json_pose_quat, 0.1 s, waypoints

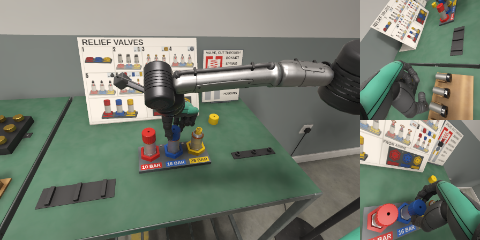R 486 -169 97, 0 1 -100, 67 -74 -1, 31, tips 16 24 124, 24 70 125, 6 69 125, -10 43 56, -22 42 51. L 522 361 152, 0 0 -100, -51 86 0, 13, tips 17 -27 107, 17 -67 108, 6 -43 74, -10 -41 66, -22 -40 59. Base. Head -22 31. Camera 150 -34 433, 71 -32 -63, -37 -93 6
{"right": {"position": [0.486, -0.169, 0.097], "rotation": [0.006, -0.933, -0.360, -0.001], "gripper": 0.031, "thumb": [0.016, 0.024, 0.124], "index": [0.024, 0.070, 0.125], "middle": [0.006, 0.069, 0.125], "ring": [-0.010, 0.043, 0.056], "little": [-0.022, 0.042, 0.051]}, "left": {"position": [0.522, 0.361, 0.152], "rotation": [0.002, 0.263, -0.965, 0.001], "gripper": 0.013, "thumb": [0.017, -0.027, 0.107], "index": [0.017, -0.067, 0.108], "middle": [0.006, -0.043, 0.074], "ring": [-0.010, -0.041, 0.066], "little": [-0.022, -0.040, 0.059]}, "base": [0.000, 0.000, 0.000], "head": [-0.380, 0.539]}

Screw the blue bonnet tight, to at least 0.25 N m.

{"right": {"position": [0.486, -0.169, 0.098], "rotation": [0.007, -0.933, -0.360, 0.000], "gripper": 0.032, "thumb": [0.016, 0.023, 0.124], "index": [0.024, 0.072, 0.125], "middle": [0.006, 0.071, 0.125], "ring": [-0.010, 0.041, 0.057], "little": [-0.021, 0.041, 0.052]}, "left": {"position": [0.522, 0.360, 0.152], "gripper": 0.014, "thumb": [0.017, -0.026, 0.107], "middle": [0.006, -0.044, 0.073], "ring": [-0.010, -0.041, 0.064]}, "head": [-0.378, 0.539]}
